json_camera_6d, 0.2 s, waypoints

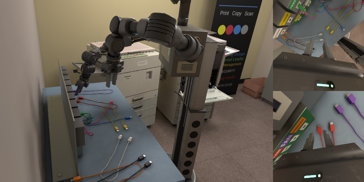R -417 10 1566, -44 76 47, 24 -41 88, 32. L -127 -37 1093, -14 87 48, 62 -30 73, 32. Base. Camera 789, 6 -90 -43
{"right": {"position": [-0.417, 0.010, 1.566], "rotation": [-0.863, -0.506, 0.005, 0.243, -0.405, 0.881], "gripper": 0.032}, "left": {"position": [-0.127, -0.037, 1.093], "rotation": [-0.776, -0.395, 0.492, 0.615, -0.301, 0.729], "gripper": 0.032}, "base": [0.000, 0.000, 0.000]}

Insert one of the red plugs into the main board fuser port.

{"right": {"position": [-0.420, 0.029, 1.576], "rotation": [-0.857, -0.516, 0.007, 0.250, -0.404, 0.880], "gripper": 0.032}, "left": {"position": [-0.127, -0.039, 1.092], "rotation": [-0.777, -0.384, 0.498, 0.616, -0.304, 0.727], "gripper": 0.032}, "base": [0.000, 0.000, 0.000]}
